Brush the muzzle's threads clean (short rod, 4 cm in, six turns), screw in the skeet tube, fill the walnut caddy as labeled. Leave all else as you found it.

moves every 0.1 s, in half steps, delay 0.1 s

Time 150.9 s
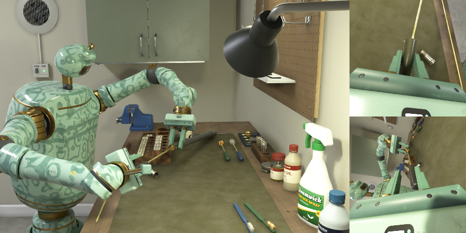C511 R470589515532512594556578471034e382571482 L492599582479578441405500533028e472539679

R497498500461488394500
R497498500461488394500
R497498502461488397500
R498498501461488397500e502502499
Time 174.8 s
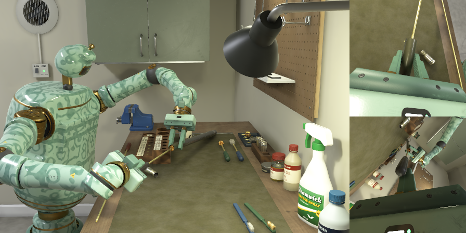C511 R470589515532511594448419527000e382578482 L492600582479578441405500533028e472539679

R497498500537514604500
R498496501537514604500
R497498502539514603500
R498498501540514605500e502488499
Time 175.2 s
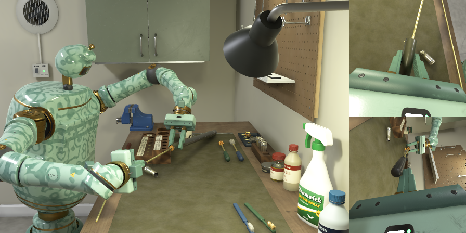C511 R470589515533512594524403504000e382577482 L492599582479578441405500533028e472539679

R497498500539512603500
R498498501539512603500
R497500502540512605500
R497498502539512603500
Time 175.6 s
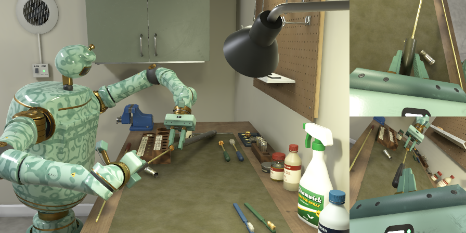C511 R470589515532511594584451477000e382575482 L492599582479578441405500533028e472539679

R497498500538512601500
R497498500536512603500e498486501
R498498501537514604500
R498498501539514603500
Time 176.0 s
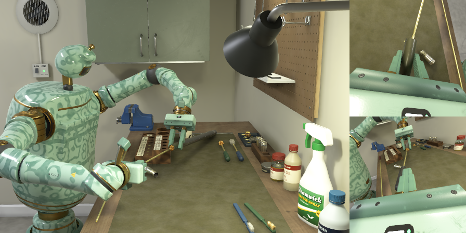C511 R470589515532512594589530465000e382573482 L492599582479578441405500533028e472539679

R498498501540512605500
R498498501539512603500
R497498502539512603500e498484501
R496498501539512603500
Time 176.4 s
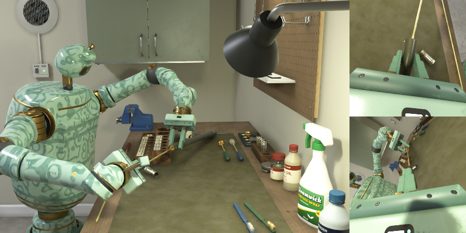C511 R470589515532512594545586474000e382571482 L492600582479578441405500533028e472539679

R498496501537512604500
R498498501536512595534
R498498501522508561500
R497500502508502521500
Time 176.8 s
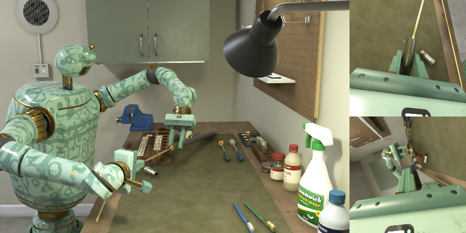C511 R470589515532511594474596497024e383569482 L492600582479578441405500533028e472539679

hold
R497498500
hold
R498498501
